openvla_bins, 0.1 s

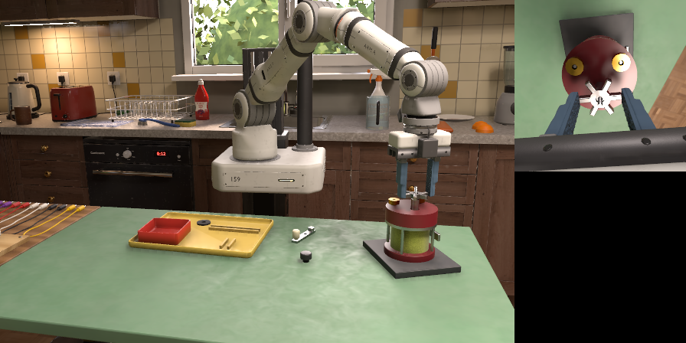R 323 39 986, 2 97 24, 99 -6 16, 51. Base. Camera 438, -2 -97 -24

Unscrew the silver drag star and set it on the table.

128 128 128 129 86 117 95 128 128 128
